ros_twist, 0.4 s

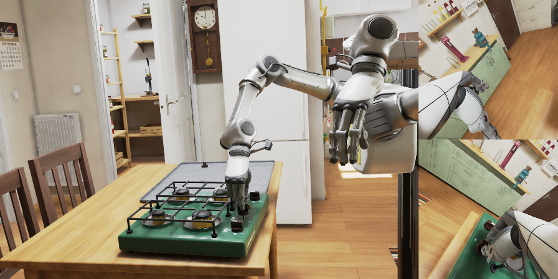R 508 304 104, 0 1 -100, 20 98 1, 0, tips 17 41 134, 17 62 135, 7 49 68, -11 47 60. L 269 711 351, 0 -1 -100, -50 -86 1, 104, tips 9 10 133, 25 -112 135, 6 -113 135, -11 -113 131. Base. Camera 429 1548 539, 13 -98 -18, -99 -12 -8

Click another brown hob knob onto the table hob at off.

right_twist: {linear: {x: 0.001, y: 0.001, z: -0.024}, angular: {x: 0.00, y: 0.00, z: 0.00}}
right_gripper: {position: 0.000}
right_thumb: {thumb_x: 0.000, thumb_y: 0.000, thumb_z: 0.000}
right_index: {index_x: 0.000, index_y: 0.000, index_z: 0.000}
right_middle: {middle_x: 0.000, middle_y: 0.000, middle_z: 0.000}
right_ring: {ring_x: 0.000, ring_y: 0.000, ring_z: 0.000}
left_twist: {linear: {x: 0.000, y: 0.000, z: 0.000}, angular: {x: 0.00, y: 0.00, z: 0.00}}
left_gripper: {position: 0.104}
left_thumb: {thumb_x: 0.000, thumb_y: 0.000, thumb_z: 0.000}
left_index: {index_x: 0.000, index_y: 0.000, index_z: 0.000}
left_middle: {middle_x: 0.000, middle_y: 0.000, middle_z: 0.000}
left_ring: {ring_x: 0.000, ring_y: 0.000, ring_z: 0.000}
cmd_vel: {linear: {x: 0.000, y: 0.000}, angular: {z: 0.000}}
